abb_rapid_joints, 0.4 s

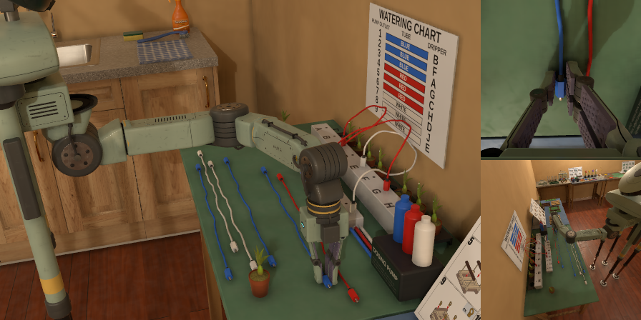R joints 7 90 83 83 -89 -95 14, 615 -445 18, 0 -4 -100, 97 -23 1, 13. Torso joints 601. Base. Camera 133 -1215 720, 34 83 -44, 91 -41 -6
MoveAbsJ [7.0,89.9,83.4,82.8,-89.2,-94.5,13.8], vmax, fine, tool0;
g_MoveTo 13.2;
Set_torso [601.4];
Set_base [0.0,0.0,0.0];

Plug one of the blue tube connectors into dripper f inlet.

MoveAbsJ [7.2,93.1,84.4,84.4,-89.2,-96.2,16.6], vmax, fine, tool0;
g_MoveTo 0.0;
